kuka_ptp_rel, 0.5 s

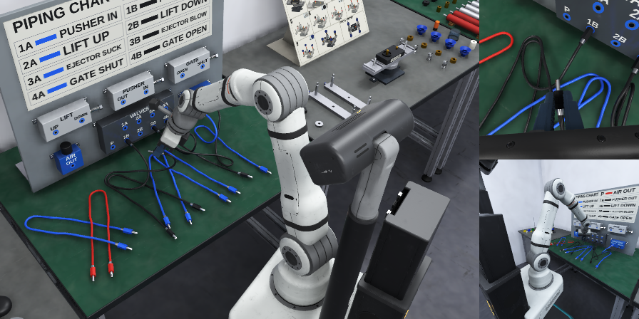R joints 16 17 115 38 30 -68, 598 -79 103, 46 19 -87, 39 -92 0, 11. Torso joints 350. Base. Camera -219 809 1222, 37 -62 -69, -83 -55 4

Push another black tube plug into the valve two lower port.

PTP_REL {A1 -3.71, A2 6.68, A3 -5.87, A4 -34.11, A5 -10.61, A6 60.14}
GRIP(0.0)
